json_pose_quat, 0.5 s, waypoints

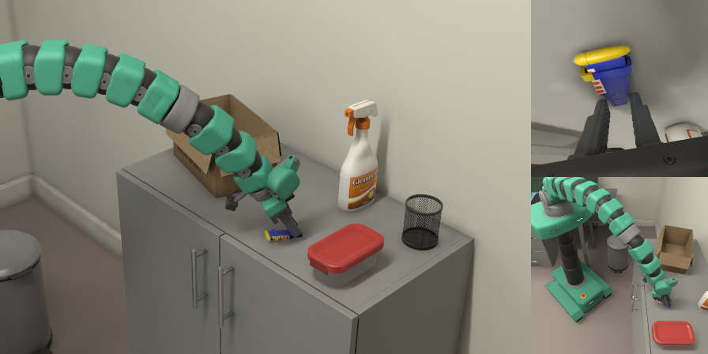R 858 62 23, 51 14 -85, -25 97 0, 24. Camera 805 -1590 1108, -1 87 -50, 100 2 2
{"arm": {"position": [0.858, 0.062, 0.023], "rotation": [0.272, -0.122, 0.954, 0.036], "gripper": 0.024}}

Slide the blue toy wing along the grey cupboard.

{"arm": {"position": [0.862, 0.062, 0.025], "rotation": [0.272, -0.121, 0.954, 0.031], "gripper": 0.015}}
